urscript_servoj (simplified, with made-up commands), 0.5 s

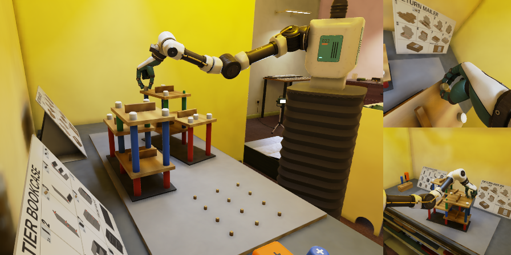R joints 53 41 52 -3 -84 45, 499 -684 281, 0 -1 -100, 28 -96 0, 19, tips 16 28 124, 24 62 126, 6 63 126, -10 40 66, -22 39 60. Torso joints 447. Base. Camera 1352 179 450, -78 -55 -30, -58 82 1
servoj([0.9241, 0.7134, 0.9062, -0.0442, -1.4701, 0.7818])
rq_move(203)
set_thumb([0.016, 0.028, 0.124])
set_index([0.024, 0.062, 0.126])
set_middle([0.006, 0.063, 0.126])
set_ring([-0.010, 0.040, 0.066])
set_little([-0.022, 0.039, 0.060])
set_torso([0.447])
set_base([0.000, 0.000, 0.0000])

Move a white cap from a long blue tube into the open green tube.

servoj([0.9250, 0.7121, 0.9060, -0.0456, -1.4705, 0.7827])
rq_move(254)
set_thumb([0.017, 0.045, 0.120])
set_index([0.022, 0.052, 0.123])
set_middle([0.006, 0.052, 0.122])
set_ring([-0.010, 0.040, 0.063])
set_little([-0.021, 0.039, 0.058])
set_base([0.000, 0.000, -0.0003])
